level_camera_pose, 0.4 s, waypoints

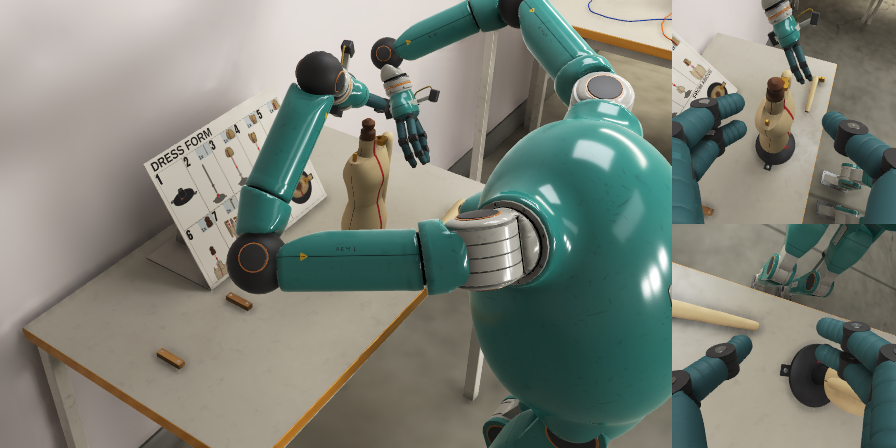R 182 995 1555, 32 78 -54, -35 -43 -83, 49, tips 0 -34 145, 12 33 147, -12 33 147. L 37 741 1335, 27 62 74, 94 0 -34, 59, tips 0 39 145, 12 -38 147, -12 -37 146. Base. Camera 1915, 0 60 80, 100 0 0
R546749639532578446465457417049t500500500i500500500m500500500 L509685584527562574594500466059t500500500i500500500m500500500 B500500500

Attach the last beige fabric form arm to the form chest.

R551758639533590472507468406049
